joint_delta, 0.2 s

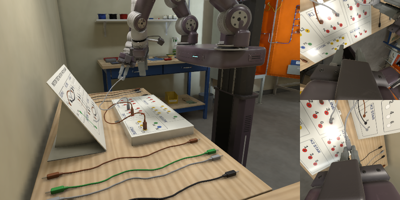R joints 4 27 27 116 -43 -20 -42, 453 -161 1000, 41 21 -89, 91 -18 38, 12. L joints -19 38 -1 116 38 37 -43, 375 -7 1056, -18 -33 -93, -46 -81 38, 40. Torso joints 834. Base. Camera 635 876 1210, -29 -90 -31, -95 32 -3

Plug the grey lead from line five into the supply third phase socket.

R531491501595412341604488 L547456510540565577409500 B500500500
